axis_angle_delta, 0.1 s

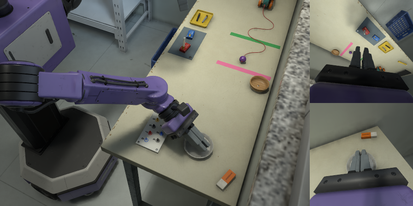R 708 -34 33, 84 -18 -51, -21 -98 0, 5. L 491 315 216, 22 13 -97, -50 87 1, 11. Camera 745 -421 740, -26 53 -81, 90 43 0

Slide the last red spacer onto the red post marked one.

right position: -0.8 0.3 2.5; rotation: 0.04 0.56 0.83 12.9; gripper: 0.5
left position: 0.0 0.0 0.0
